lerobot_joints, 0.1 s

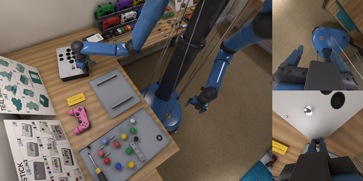R joints 57 10 89 0 -98 22, 309 -566 847, 0 0 -100, -98 -19 1, 15. L joints 0 -40 120 0 -80 0, 180 216 792, 0 0 -100, 0 -100 0, 94. Torso joints 747. Base. Camera 739 -33 1734, -45 -15 -88, -45 89 8
{"right_j1.pos": 56.6, "right_j2.pos": 10.0, "right_j3.pos": 88.5, "right_j4.pos": -0.4, "right_j5.pos": -98.5, "right_j6.pos": 22.5, "right_grip.pos": 16, "left_j1.pos": 0.4, "left_j2.pos": -40.2, "left_j3.pos": 119.7, "left_j4.pos": 0.0, "left_j5.pos": -79.5, "left_j6.pos": -0.4, "left_grip.pos": 100, "t1.pos": 747.0, "forward.pos": 0.0, "left.pos": 0.0, "turn_left.pos": 0.0}

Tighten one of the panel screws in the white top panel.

{"right_j1.pos": 56.6, "right_j2.pos": 9.9, "right_j3.pos": 88.7, "right_j4.pos": -0.3, "right_j5.pos": -98.4, "right_j6.pos": -5.1, "right_grip.pos": 16, "left_j1.pos": 0.4, "left_j2.pos": -40.2, "left_j3.pos": 119.7, "left_j4.pos": 0.0, "left_j5.pos": -79.5, "left_j6.pos": -0.4, "left_grip.pos": 100, "t1.pos": 746.9, "forward.pos": 0.1, "left.pos": 0.1, "turn_left.pos": 0.0}
